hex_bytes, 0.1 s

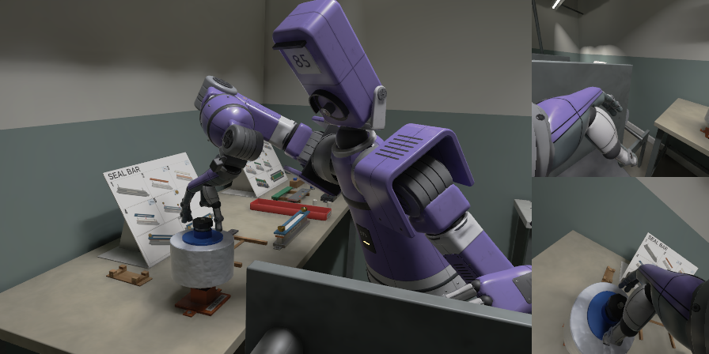R -141 325 950, -1 100 0, -81 -1 58, 85, tips 15 -3 124, 24 97 126, 6 97 126, -10 40 66. L 259 320 542, -57 72 41, 75 24 62, 81, tips 15 1 124, 24 -95 126, 6 -95 125, -10 -40 66. Base. Camera 533, 1 22 98, 100 -2 0

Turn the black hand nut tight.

8008007E18008008001D880080080080080080080080080080080080080080080080080080028D800800800800800800800800800800800800800800800
